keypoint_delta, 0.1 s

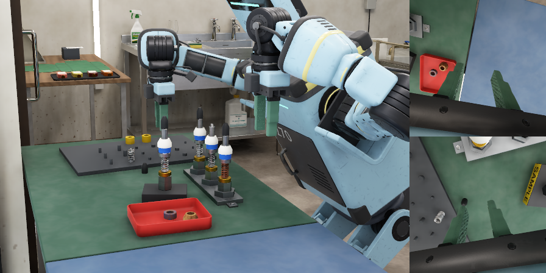R -115 380 1567, 1 100 0, 34 0 -94, 32. L 128 289 1179, 0 100 -1, 34 -1 -94, 46. Base. Camera 531, 0 25 97, 100 -1 0

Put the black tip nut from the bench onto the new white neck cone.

R472545517499499500499500500 L500500500 B500500500
